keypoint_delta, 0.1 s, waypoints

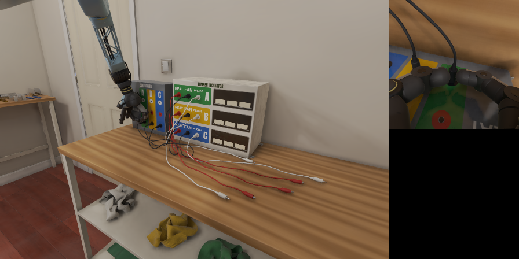R -306 330 1062, 28 95 16, -87 18 46, 7, tips 0 -18 160, 30 123 159, 0 13 162, -30 129 153. Camera 1222, 1 33 94, 100 -3 0

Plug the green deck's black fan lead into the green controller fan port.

R488483484507499495496502501t500496499i500500500m500505499r500499501
